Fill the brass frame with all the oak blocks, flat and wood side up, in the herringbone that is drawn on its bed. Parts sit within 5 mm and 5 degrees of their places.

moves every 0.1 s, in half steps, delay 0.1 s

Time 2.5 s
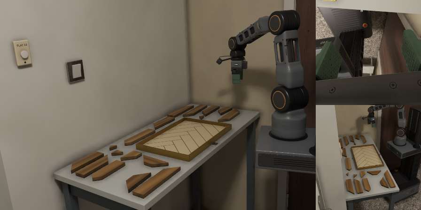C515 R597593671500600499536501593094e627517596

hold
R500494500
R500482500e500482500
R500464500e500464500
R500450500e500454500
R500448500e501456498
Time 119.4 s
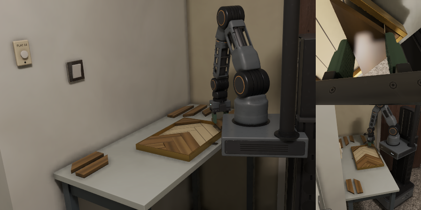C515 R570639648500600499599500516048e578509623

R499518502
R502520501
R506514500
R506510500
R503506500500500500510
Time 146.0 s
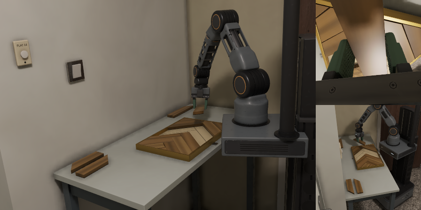C515 R547627670492599490598506482049e573513627

R496500394510472495500
R496502394508472497500
R497512397507472495500
R496524404507474495500
R496538425505480497500
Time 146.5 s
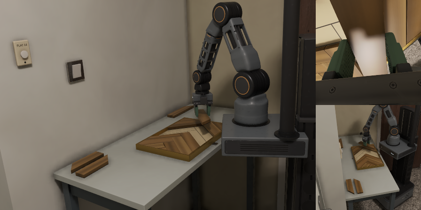C515 R547629642499600497600502507049e572505612

R498548448504486498500
R499546473
R501534490
R501518498500500500500
hold
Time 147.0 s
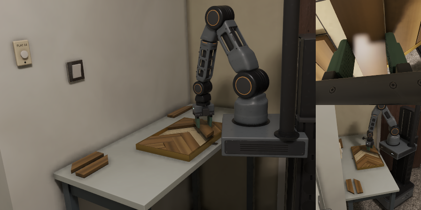C515 R547639633500600500599500516049e565508613

hold
hold
R499508502
R500516500
R503518503
R506514505
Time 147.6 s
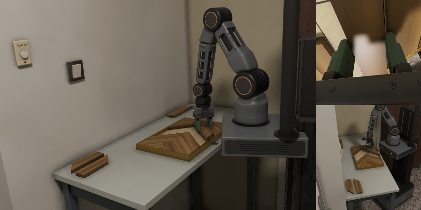C515 R547641633500600500599500516049e563509615

R505510504
R502506501500500500510
R500502500500500500507
hold
hold
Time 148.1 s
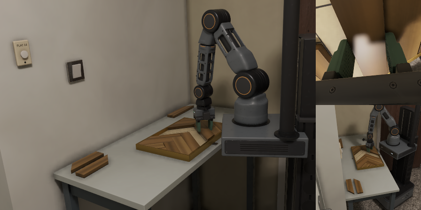C515 R548643634500600500599500516049e562511618

hold
hold
hold
hold
R495488496
R485476490500502500500
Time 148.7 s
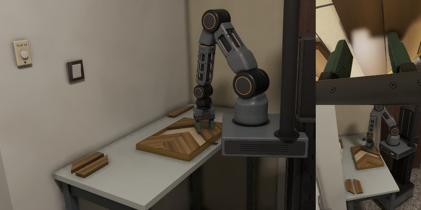C515 R547643634500600500599500516056e562511618

R461474477500508500503
R438480468500512500500
R416488457500516500500
R404494449500518500500
R398498444497520500500
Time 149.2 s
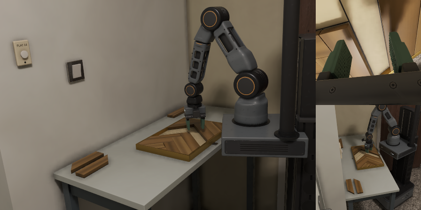C515 R533638626500600501600500506059e559508609

R395500444497520500500
R397500445499520502500
R397500445500520500500
R397500445499522502500
R397500445499520502500
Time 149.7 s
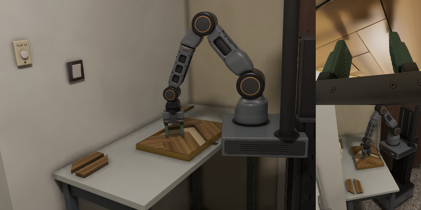C515 R507638611501600500599499488059e547513600

R397500445499520502500
R397500445500520500500
R397502445500520500500
R398502446499520502500
R398500446499520502500
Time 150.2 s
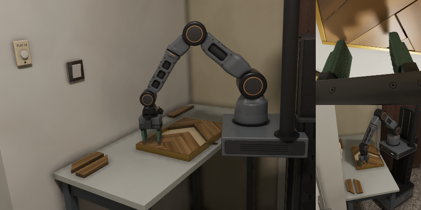C515 R481638596501600500596499471059e535521591

R398500446499520502500
R397500445500520503500
R398500446502520501500
R398500446500520500500
R400502448499520502500
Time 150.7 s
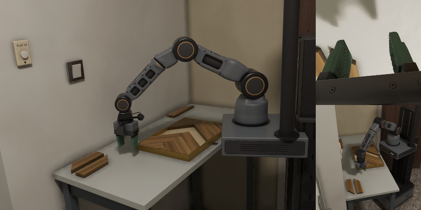C515 R455638581501600500589499454059e524536584

R410506454499518502500
R423510460499516502500
R450516475499510502500
R472520486
R488514495502502501500
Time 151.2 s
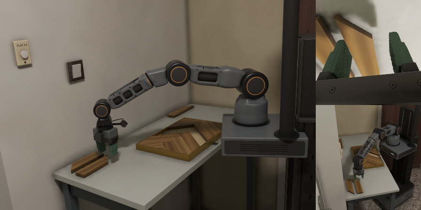C515 R436640571501600499582499443059e515559579

hold
hold
hold
hold
hold
B504500500
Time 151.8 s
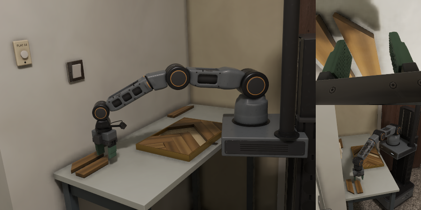C515 R435642571501600500582500442059e514562578

B517500500
B533500499
B545500499
B549500499
B543500499
